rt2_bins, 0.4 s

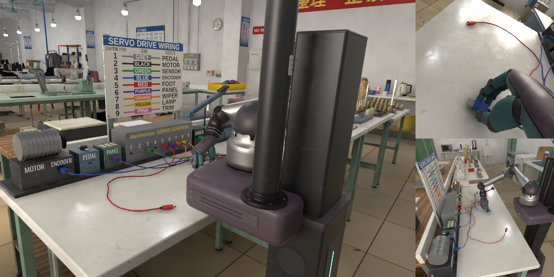R 352 -158 16, -19 3 -98, 16 99 0, 10, tips 15 35 124, 24 60 125, 6 61 125, -9 40 60, -21 40 55. Base. Camera -305 611 403, 63 -74 -25, -75 -66 4

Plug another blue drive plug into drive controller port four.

0 130 130 134 129 128 121 255 128 126 129 128 129 128 129 129 129 127 128 127 128 129 126 128 128 128
